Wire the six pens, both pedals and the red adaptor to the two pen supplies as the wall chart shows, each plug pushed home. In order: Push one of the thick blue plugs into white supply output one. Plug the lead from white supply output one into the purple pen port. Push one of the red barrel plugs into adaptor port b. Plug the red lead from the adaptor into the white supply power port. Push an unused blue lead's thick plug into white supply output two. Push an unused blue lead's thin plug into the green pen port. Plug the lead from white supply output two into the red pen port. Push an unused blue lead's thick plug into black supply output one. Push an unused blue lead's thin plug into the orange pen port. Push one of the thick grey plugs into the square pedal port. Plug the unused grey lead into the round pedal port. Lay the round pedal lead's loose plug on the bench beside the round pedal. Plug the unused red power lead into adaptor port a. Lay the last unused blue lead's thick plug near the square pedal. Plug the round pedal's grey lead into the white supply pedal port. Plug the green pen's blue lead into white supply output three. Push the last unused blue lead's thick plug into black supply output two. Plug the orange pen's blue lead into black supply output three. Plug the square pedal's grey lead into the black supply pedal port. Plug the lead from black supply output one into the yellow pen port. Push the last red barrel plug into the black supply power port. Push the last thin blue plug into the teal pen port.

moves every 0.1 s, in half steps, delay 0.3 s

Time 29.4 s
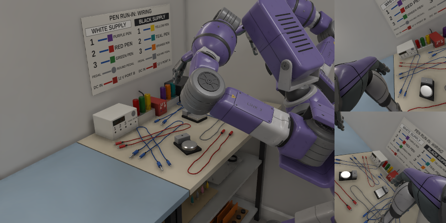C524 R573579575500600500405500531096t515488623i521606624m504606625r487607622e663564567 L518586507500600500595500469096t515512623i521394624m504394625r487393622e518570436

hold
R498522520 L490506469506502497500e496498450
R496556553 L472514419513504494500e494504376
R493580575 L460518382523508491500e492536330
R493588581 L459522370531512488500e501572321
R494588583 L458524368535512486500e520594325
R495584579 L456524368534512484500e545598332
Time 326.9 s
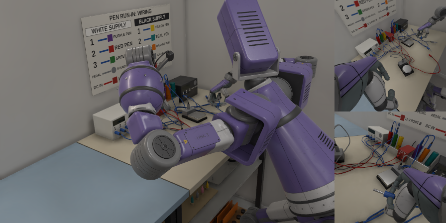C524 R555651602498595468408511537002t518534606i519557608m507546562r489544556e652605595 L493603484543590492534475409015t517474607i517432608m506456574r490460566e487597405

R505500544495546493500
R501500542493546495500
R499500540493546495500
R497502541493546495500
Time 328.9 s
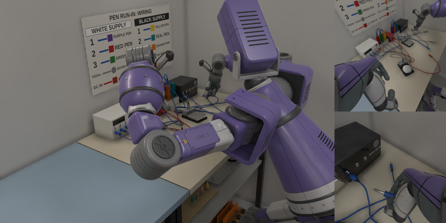C524 R542655642456588481545540580001t518535605i519556607m507546562r489544556e625603609 L493603484543590491534475409015t517474607i517432608m506456574r490460566e487597406

R460520533498536502500t503519489i504481486
R459514531500522502500e442500507
R469508526e460494503
R484502514
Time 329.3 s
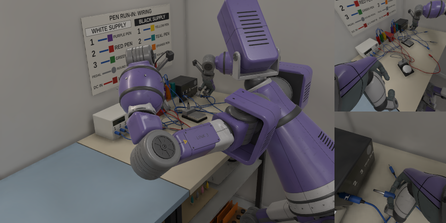C524 R535659650450587493566543562001t518535605i519557607m507546562r489544556e612605611 L493603484543590491534475409015t517474607i517432608m506456574r490460566e487597406

Rt502517491i504483488
Rt501513494i503486491m500500499r500500499
Rt501508496i502490494
R500498500500498502500t501508497i502491495
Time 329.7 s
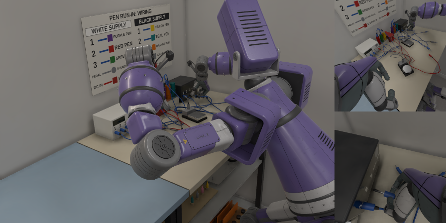C524 R530660654450586495568543559001t518535605i519556607m507546562r489544556e606604612 L493603484543590491534475409015t517474607i517432608m506456574r490460566e487597406

R498500502503492506500
R498500504507486507500i502490494m500500501r500500501
R498500504509482509500
R498500502507482509500
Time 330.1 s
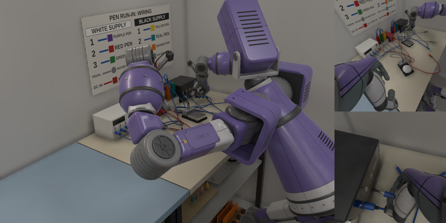C524 R530660654448586494566544561002t518534606i519557608m507546561r489544555e608604612 L493603484543590491534475409015t517474607i517432608m506456574r490460566e487597405

R500502500505488505500
hold
R500500500500500502500
hold
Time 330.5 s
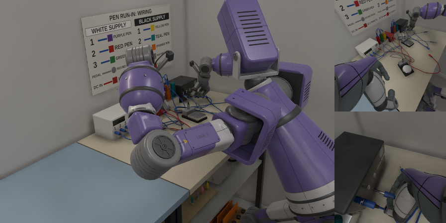C524 R530660654445583493556544571002t518534606i518557608m507546562r489544556e612605611 L493603484543590492534475409015t517474607i517432608m506456574r490460566e487597405

hold
hold
R500500502500498500500
R498502504502498502500
R497502506
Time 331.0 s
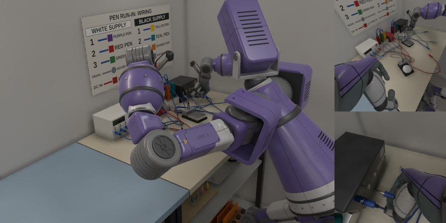C524 R530660654444582493555544571002t518534606i518557608m507546562r489544556e612605611 L493603484543590492534475409015t517474607i517432608m506456574r490460566e487597405

R493500507
R491498505
R493500505
R493500505
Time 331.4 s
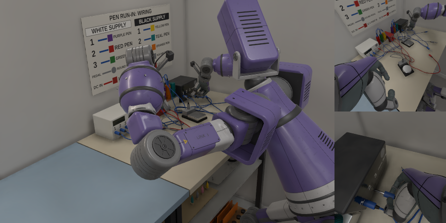C524 R529660656443582493555544571002t518534606i518557608m507546562r489544556e612605611 L493603484543590491534475409015t517474607i517432608m506456574r490460566e487597405

R493500507
hold
hold
hold
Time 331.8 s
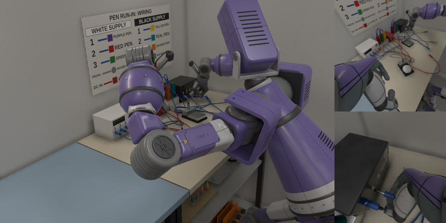C524 R527660657443582493555544571002t518534606i518557608m507546562r489544556e610605612 L493603484543590491534475409015t517474607i517432608m506456574r490460566e487597405

hold
R498500500
R496500502
R495500505
R493500507
R491500507
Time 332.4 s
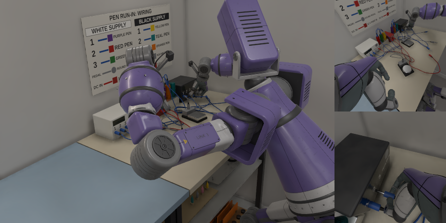C524 R527660657443582493555544571002t518534606i518557608m507546562r489544556e609605612 L493603484543590491534475409015t517474607i517432608m506456574r490460566e487597405

R489498507
R489498507t501511494i502488493
R489500507t502513493i503486491
R487500508t501515492i501484490
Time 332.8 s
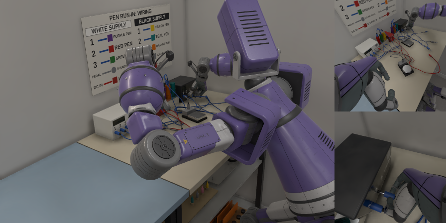C524 R526660658443582493555544571002t518534606i518557608m507546562r489544556e607606612 L493603484543590491534475409015t517474607i517432608m506456574r490460566e487597406

R485496510t502517490i499483488
R485498510t504519489i503481487
R485500510t505520489
R483500512
